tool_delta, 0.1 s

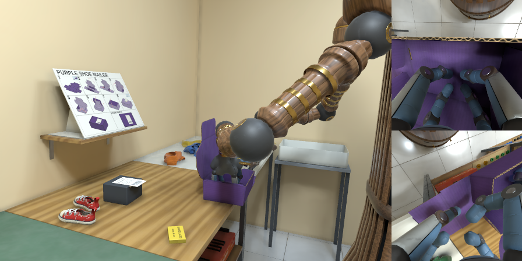R 269 418 1397, -27 93 -26, -96 -28 1, 15, tips 0 0 179, 34 0 132, 0 34 132, -34 0 132. L 151 445 1201, 10 95 29, 44 22 -87, 28, tips 0 23 178, 25 0 179, 0 -24 179, -25 0 179. Base. Camera 471, 1 16 99, 100 -3 0

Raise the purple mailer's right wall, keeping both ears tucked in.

R474469485500481502501t500500500i500500500m500500500r500500500 L497504509500500500512t500511504i500500500m500500500r487508504 B500500500
